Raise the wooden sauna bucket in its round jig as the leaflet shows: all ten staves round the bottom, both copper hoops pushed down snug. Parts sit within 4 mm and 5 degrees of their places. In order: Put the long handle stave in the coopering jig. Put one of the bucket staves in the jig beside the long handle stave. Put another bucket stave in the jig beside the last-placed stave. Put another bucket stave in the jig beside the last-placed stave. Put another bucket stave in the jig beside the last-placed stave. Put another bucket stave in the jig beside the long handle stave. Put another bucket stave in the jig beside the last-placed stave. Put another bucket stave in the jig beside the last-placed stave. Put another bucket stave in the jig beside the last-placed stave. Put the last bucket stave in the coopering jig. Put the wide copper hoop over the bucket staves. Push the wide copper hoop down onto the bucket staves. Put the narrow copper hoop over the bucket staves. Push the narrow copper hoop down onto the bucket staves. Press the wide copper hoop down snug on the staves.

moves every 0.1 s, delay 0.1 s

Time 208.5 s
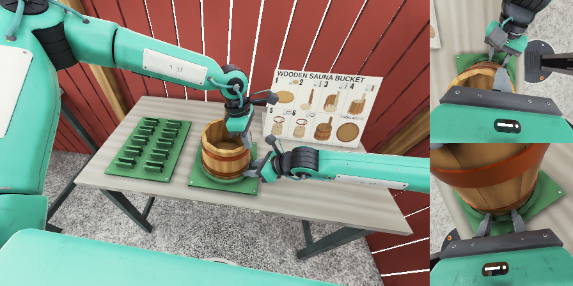C548 R533636345442571539556500583044e646571286 L530604343532594484463497407000e425523340

hold
hold
R497497501503500504500
R496497502505500508500 L498507498
R496496502506500509500
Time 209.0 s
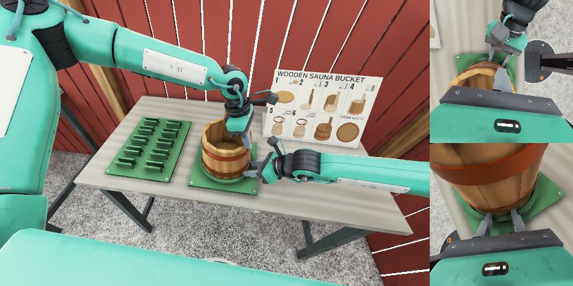C548 R533636345440568541556500583044e647573284 L530604343532594484463497407000e425523340

R496496502506500509500
R496496501506500510500
R496496501506500509500
R496495501505500508500 L499508498
R497495501504499506500
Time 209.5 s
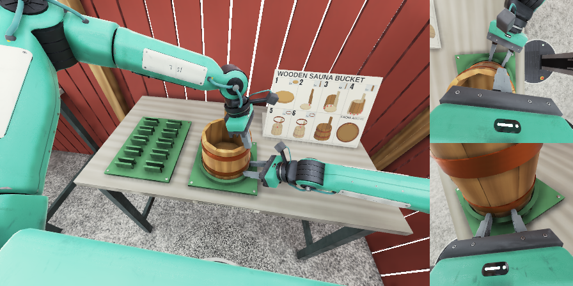C548 R533636345431555547557500582044e650581277 L530604343532594484463497407000e425523340

R497494501503499505500
R497494501502500504500
hold
hold
L498508498
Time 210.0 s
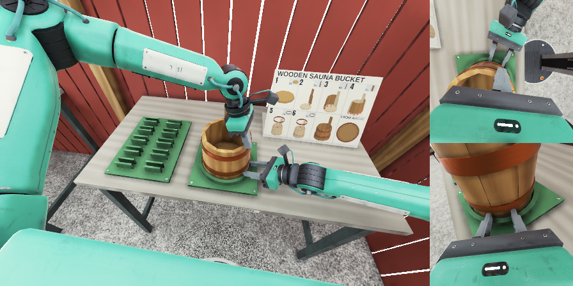C548 R533635345428549549557500582044e650584274 L530604343532594484463497407000e425523340

R496494501
L497508499
hold
hold
L497508499
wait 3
R497495501 L498507499
R498496500
R498497500 L499507498
R498498500
R499499500
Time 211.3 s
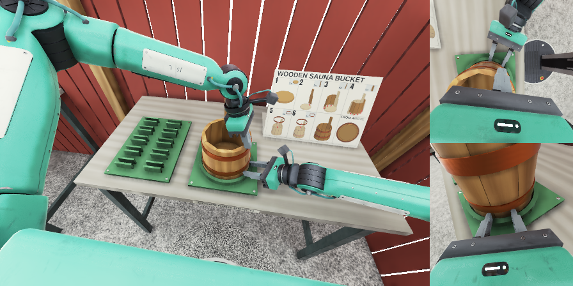C548 R533635345428549549557500582043e650584273 L530604343532593484463497407000e425523340

L499506497
R499499499
hold
hold
L500506497
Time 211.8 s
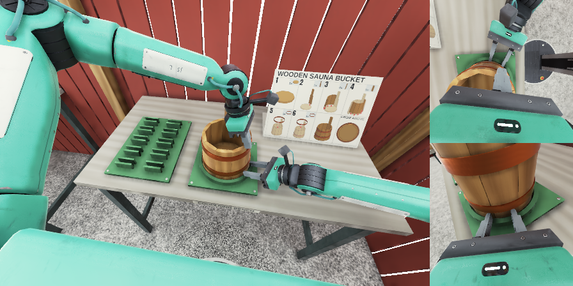C548 R533635345428548549557500582043e651585273 L530604343532594484463497407000e425523340

hold
L501506496
R500500499 L502506496
L502506495
L502506495
L502506496
